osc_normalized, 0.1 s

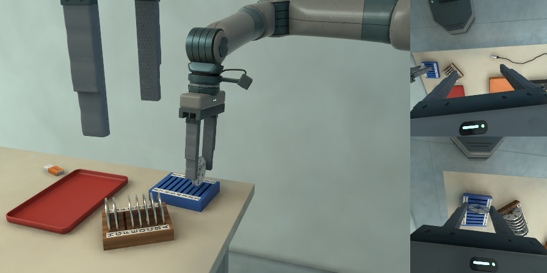R 569 -98 73, 4 12 -99, 17 98 13, 67. L 551 264 311, 0 0 -100, 0 100 0, 128. Camera 360 653 426, 24 -91 -34, -97 -25 0

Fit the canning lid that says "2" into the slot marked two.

[0.001, -0.002, -0.014, 0.000, 0.000, 0.000, -0.01, 0.000, 0.000, 0.000, 0.000, 0.000, 0.000, -1.00]
